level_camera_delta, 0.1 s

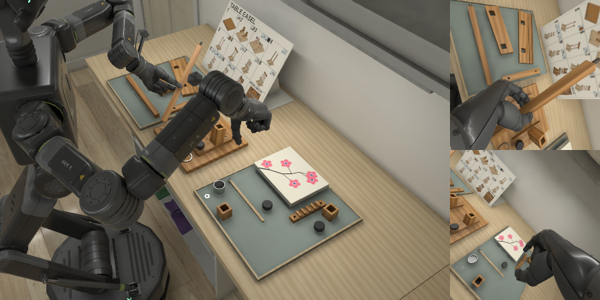R 53 695 764, 0 100 1, 69 -1 72, 26, tips 15 18 124, 15 75 126, 6 44 74, -10 40 66, -21 39 60. L -164 843 1172, 88 42 -21, 19 -73 -66, 14, tips 16 -32 124, 23 -61 125, 6 -61 125, -10 -43 56, -22 -42 51. Base. Camera 1887, 0 70 71, 100 0 0

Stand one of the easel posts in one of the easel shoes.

R500500500500500500499t500500500i500501500m500500500r500500500l500500500 L522489487509520482486t502473489i498513495m499514494r500500500l501500500 B500500500
